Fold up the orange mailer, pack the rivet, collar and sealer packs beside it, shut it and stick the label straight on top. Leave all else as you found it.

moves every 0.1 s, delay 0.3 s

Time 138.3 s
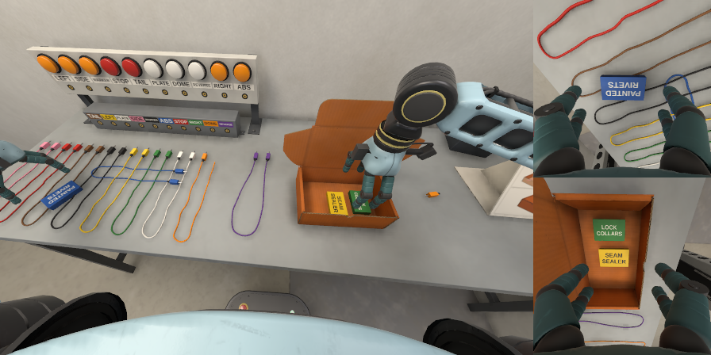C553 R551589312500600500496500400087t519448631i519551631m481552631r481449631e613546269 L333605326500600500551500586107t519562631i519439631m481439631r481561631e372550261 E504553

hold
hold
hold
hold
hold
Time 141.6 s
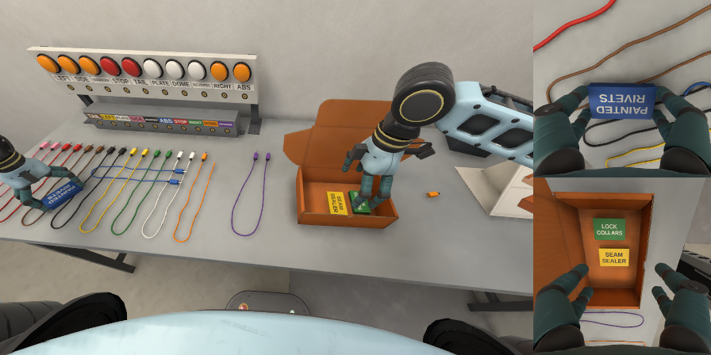C553 R551589312500600500496500400087t519448631i519551631m481552631r481449631e614545269 L335621326500600500551500586084t519551631i519450631m481450631r481551631e373552261 E504553

L501476499
L504468499
L519462500500498500500
L537461501500496500500
L556468502500494500500
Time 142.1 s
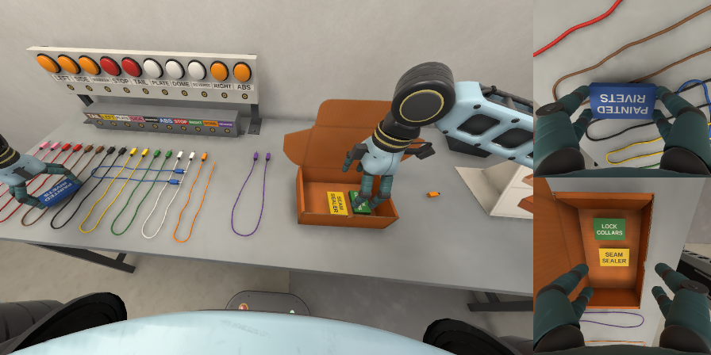C553 R551589312500600500496500400087t519448631i519551631m481552631r481449631e614545269 L335615327500600500551500586084t519551631i519451631m481450632r481551631e373551260 E504553

L569477503500492500500
L576484504500491500500
L580488504500490499500
L581490504500490499500
L581491504500490499500
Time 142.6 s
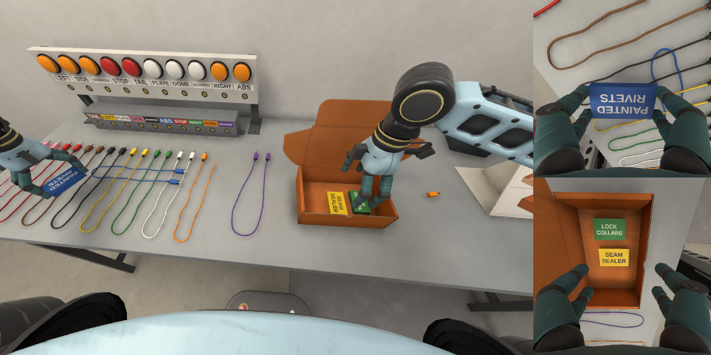C553 R551589312500600500496500400087t519448631i519551631m481552631r481449631e614546270 L356604328499600501544500590084t519551631i519451631m481450632r481551631e371551253 E504553

L581491504500491499500
L582490503499491499500
L582491503499491498500e508491526
L582491503499490498500e510489531
L581491504500490499500e513487536
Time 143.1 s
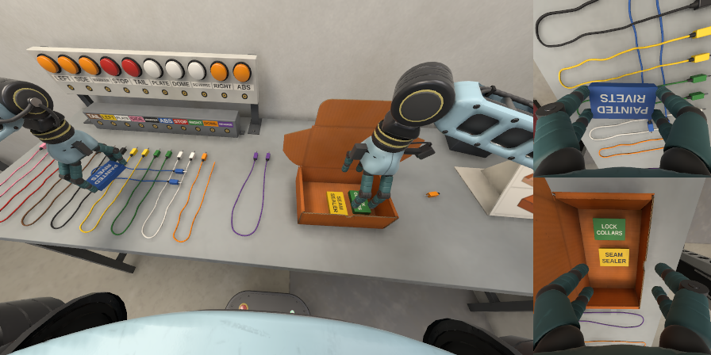C553 R551589312500600500496500400087t519448631i519551631m481552631r481449631e614545270 L388600331499600501531500595084t519551631i519451631m481450632r481551631e371550256 E504553

L581490504500491499500e517485540
L581490504500491499500
L581491503500491499500
L578491503500491499500
L572492503500491499500
